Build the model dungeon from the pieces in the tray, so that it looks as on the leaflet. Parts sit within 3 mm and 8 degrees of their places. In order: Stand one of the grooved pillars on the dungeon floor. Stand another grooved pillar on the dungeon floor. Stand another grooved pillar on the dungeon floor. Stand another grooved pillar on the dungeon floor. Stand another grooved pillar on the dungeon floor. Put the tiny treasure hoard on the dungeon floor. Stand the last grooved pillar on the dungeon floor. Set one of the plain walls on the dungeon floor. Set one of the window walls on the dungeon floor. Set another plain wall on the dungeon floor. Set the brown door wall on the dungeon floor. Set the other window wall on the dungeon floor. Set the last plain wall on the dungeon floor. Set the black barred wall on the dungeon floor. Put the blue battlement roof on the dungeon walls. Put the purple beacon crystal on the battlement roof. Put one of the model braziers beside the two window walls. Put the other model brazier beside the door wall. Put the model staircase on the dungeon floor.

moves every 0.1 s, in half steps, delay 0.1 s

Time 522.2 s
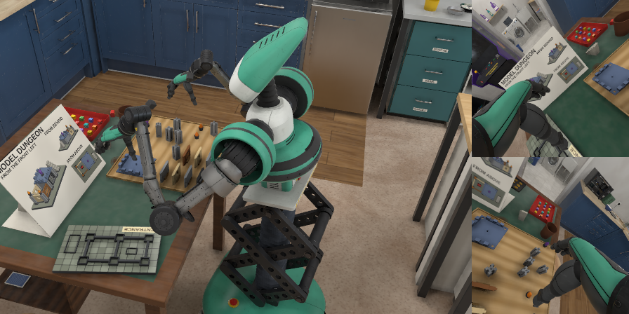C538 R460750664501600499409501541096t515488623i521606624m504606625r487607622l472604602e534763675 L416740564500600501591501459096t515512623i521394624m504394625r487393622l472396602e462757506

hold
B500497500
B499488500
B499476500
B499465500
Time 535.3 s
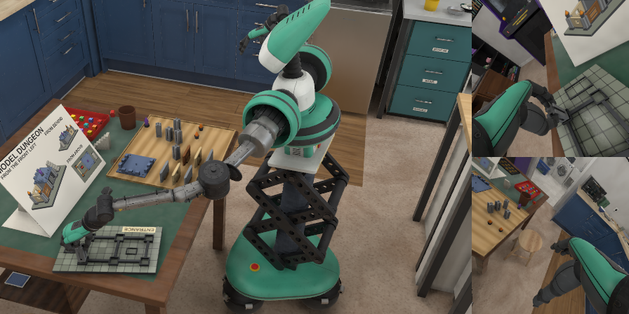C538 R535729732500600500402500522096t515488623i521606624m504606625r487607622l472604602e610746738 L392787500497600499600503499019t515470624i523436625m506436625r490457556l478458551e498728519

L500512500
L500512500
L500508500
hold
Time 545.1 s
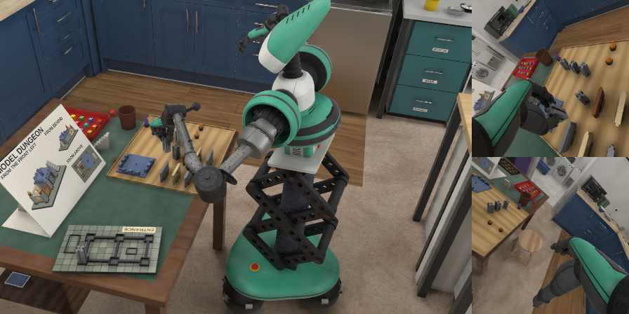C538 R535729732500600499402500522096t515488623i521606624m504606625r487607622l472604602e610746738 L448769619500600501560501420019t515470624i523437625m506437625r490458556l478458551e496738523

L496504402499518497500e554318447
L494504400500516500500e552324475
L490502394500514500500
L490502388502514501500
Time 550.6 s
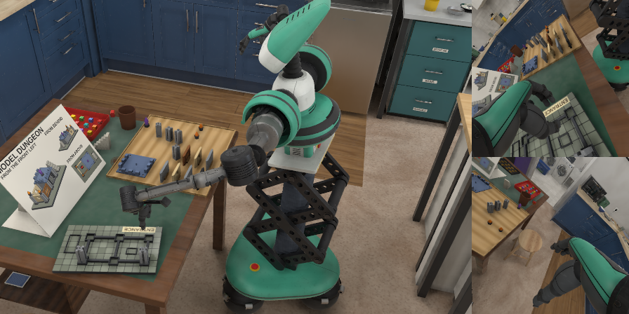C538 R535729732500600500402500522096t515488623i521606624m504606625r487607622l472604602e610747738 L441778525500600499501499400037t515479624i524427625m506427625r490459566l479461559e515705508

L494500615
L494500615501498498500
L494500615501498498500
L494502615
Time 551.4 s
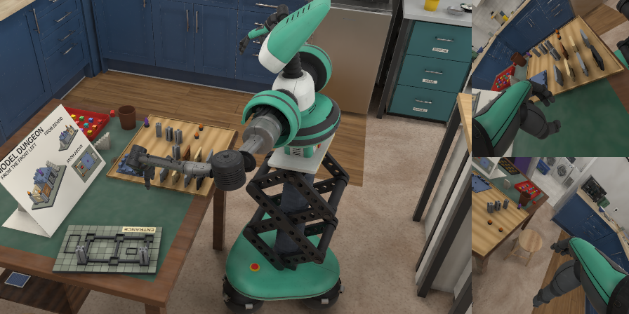C538 R535729732500600500402500522096t515488623i521606624m504606625r487607622l472604602e610747738 L438779574500600499503499400037t515479624i524427625m506427625r490459566l479461559e508711511

L494500615
L494500615501498503500
L494500615501498503500
L494500615
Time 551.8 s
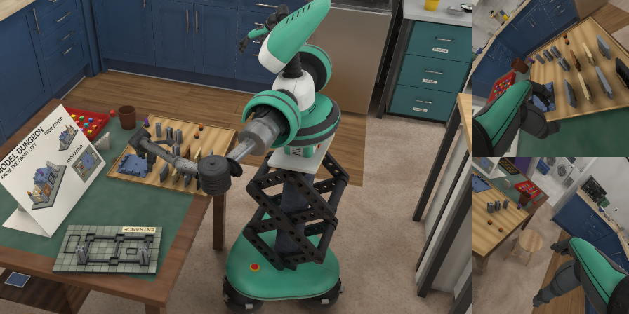C538 R535729732500600500402500522096t515488623i521606624m504606625r487607622l472604602e610747738 L436779598500600499504499400037t515479624i524427625m506427625r490459566l479461559e498722518

L494500615500498500500
L494500615500496500500
L494500615
L494500615e453524581
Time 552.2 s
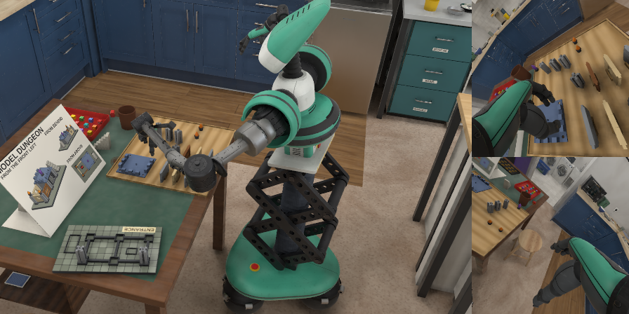C538 R535729732500600500402500522096t515488623i521606624m504606625r487607622l472604602e610747738 L435779623501600499506499400037t515479624i524427625m506427625r490459566l479461559e486733531

L494502615
L494502615501498503500
L494500613
L494500613502498501500
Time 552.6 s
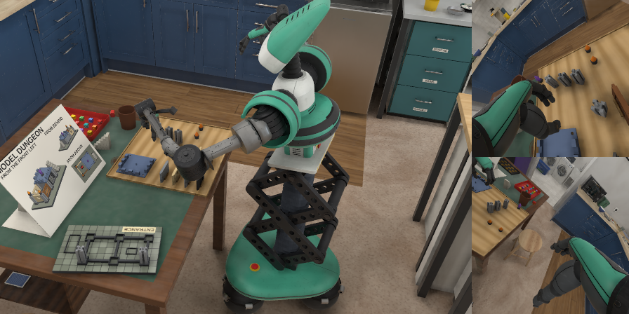C538 R535729732500600500402500522096t515488623i521606624m504606625r487607622l472604602e610747738 L433779647500600499507499400037t515479624i524427625m506427625r490459566l479461559e477738550

L494500613
L494502609500498500500
L493502600
L496508573501498503500e498490570
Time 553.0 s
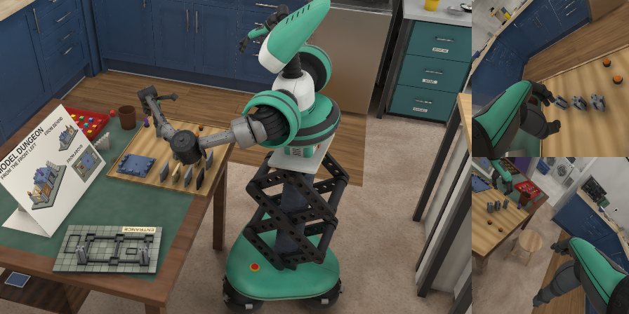C538 R535729732500600500402500522096t515488623i521606624m504606625r487607622l472604602e610747738 L432779671501600499508499400037t515479624i524427625m506427625r490459566l479461559e472739572

L499512544
L497508518
hold
hold
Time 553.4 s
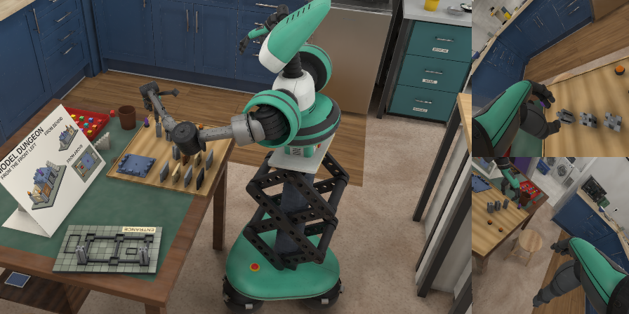C538 R535729732500600500402500522096t515488623i521606624m504606625r487607622l472604602e610747738 L432781680500600500509500400037t515479624i524427625m506427625r490459566l479461559e472738583

hold
L501512496
L504526495502502501500
L504538495
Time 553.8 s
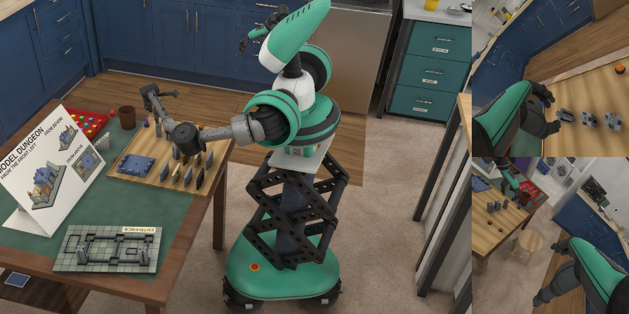C538 R535729732500600500402500522096t515488623i521606624m504606625r487607622l472604602e610747738 L432782679500600500509500400037t515479624i524427625m506427625r490459566l479461559e472738582

L501538498t500498501i500501501m500503500
L500536500t500496501i500503501m500505500
L500530500t500495500i500504500m500505500
L500518500t500494500i500506500m500505500
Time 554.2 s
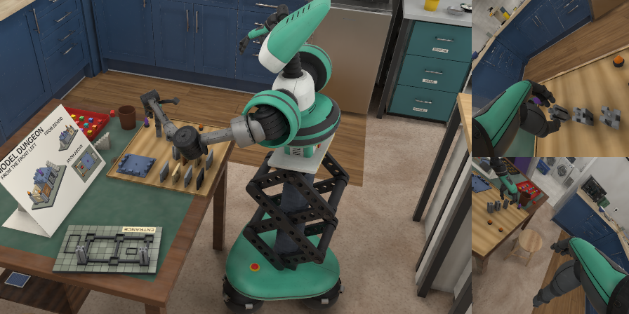C538 R535729732500600500402500522096t515488623i521606624m504606625r487607622l472604602e610747738 L432790679500600501508501400032t515477625i524429626m506431625r490459566l479461559e474742582

Lt500496499i500503499m500502499
Lt501491498i499505499m500504499r500500498l500500498
Lt500496500i500504500m500503500r500501500l500501500
Lt500502501m500499501r500500501
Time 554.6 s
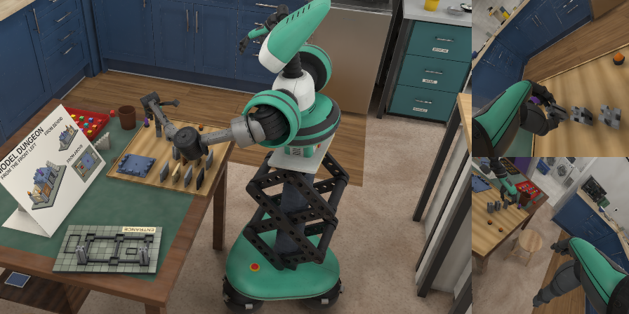C538 R535729732500600500402500522096t515488623i521606624m504606625r487607622l472604602e610747738 L432792679500600501508501400021t515471624i523434625m506434625r490460565l479461559e474743582

Lt500498500i500499500m500501500r500500501l500500501
Lt501490497i499501499m500503498r500499498l500499498
Lt502483495i499504498m500507497r500500497l501500497
Li499507498r500500497l501500497
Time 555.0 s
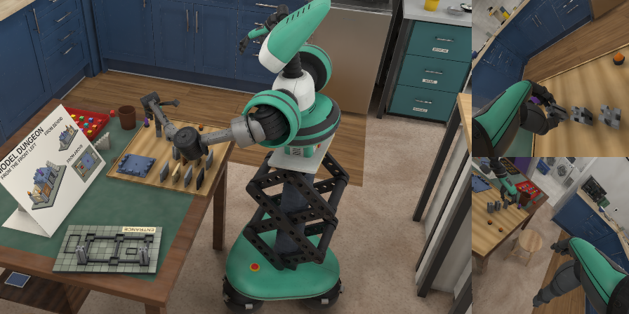C538 R535729732500600500402500522096t515488623i521606624m504606625r487607622l472604602e610747738 L432792679500600501508501400020t515470624i523434625m506435625r490459565l479461558e474742582

Lt501486496i499508498m499509497r500500497l501499498
Lr500500497l500500498
Lr500500497l500500498
Lt501485495r500500497l500500498
